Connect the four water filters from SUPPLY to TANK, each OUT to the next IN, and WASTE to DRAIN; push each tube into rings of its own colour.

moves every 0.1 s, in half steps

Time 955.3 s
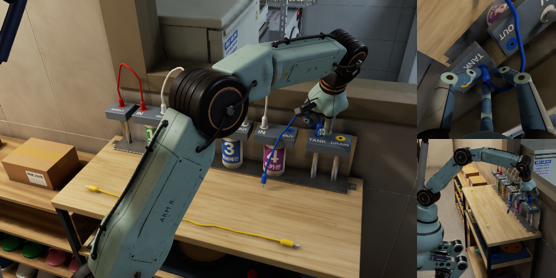C535 R568636454500594534499466594024t500480647i517509646m483510647e498574380

Ri500501501
hold
hold
hold
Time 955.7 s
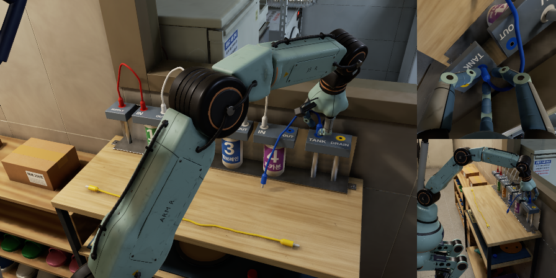C535 R568636454500594534499466594024t500480647i517510647m483510647e498574380

Ri500502500
Rt500506500i494498500m504497500
hold
Rt500506500i495497500m505497500
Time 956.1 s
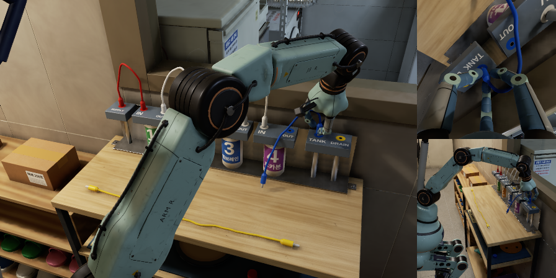C535 R568636454500594534499466594017t500483647i514508647m485508647e498574380

Rt500501499i496497499m505498500
Rt500508496i491494495m508496496
Rt500510496i489494494m509495495
Rt500510496i489494494m510495494
